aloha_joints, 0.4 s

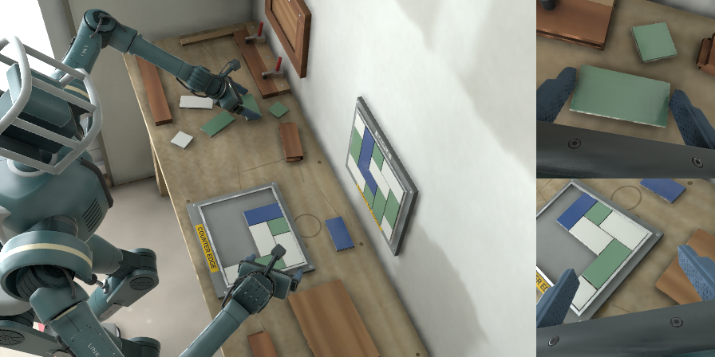R joints 54 53 -48 103 -88 60 -26, 525 -156 152, 34 67 -65, 89 -45 0, 104. L joints 82 79 -107 100 -141 36 66, 528 478 33, 69 16 -71, 23 -97 0, 98. Torso joints 267. Base. Camera 381 -977 1562, 9 60 -79, 99 -12 2
[1.433, 1.382, -1.871, 1.746, -2.468, 0.622, 1.157, 0.89, 0.942, 0.929, -0.846, 1.801, -1.535, 1.045, -0.458, 0.95, 0.267, 0.000, 0.000, 0.000]

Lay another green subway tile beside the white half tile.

[1.501, 1.447, -1.829, 1.904, -2.263, 0.618, 0.822, 0.81, 0.942, 0.929, -0.846, 1.800, -1.535, 1.045, -0.458, 0.95, 0.267, 0.000, 0.000, 0.000]
